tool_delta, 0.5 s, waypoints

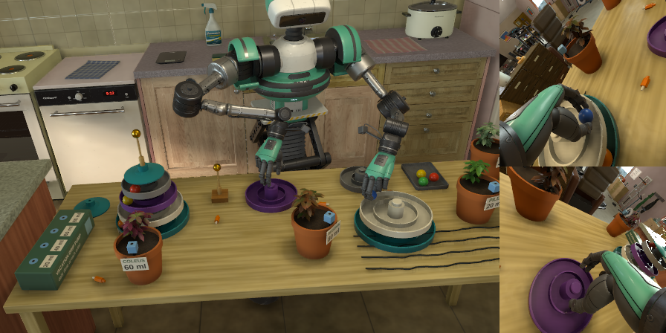R 38 827 1310, 0 100 -1, -52 -1 -85, 67, tips 15 6 124, 24 88 125, 7 88 125, -10 40 66, -21 40 59. L 354 820 1178, 0 100 0, 61 0 80, 26, tips 15 -26 124, 24 -67 125, 6 -68 125, -10 -43 56, -22 -42 51. Base. Camera 918, -3 51 86, 100 5 0

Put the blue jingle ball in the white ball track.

R493499506499499502499t500500500i500500500m500500500l500500500 L499500500500500500485t502482495i499508498m500509497r500500500l501501501 B500500500
